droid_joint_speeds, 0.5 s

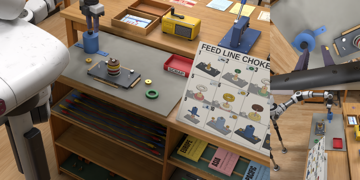R joints -57 103 90 61 79 96 4, 821 282 145, 1 1 -100, -14 -99 -1, 34. Torso joints 476. Base. Camera -223 -704 929, 64 46 -62, 59 -80 2

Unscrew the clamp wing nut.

[-0.16, -0.01, -0.19, 0.83, -0.05, 0.00, 0.79, 0.69, -0.001, 0.000, 0.000, 0.000]
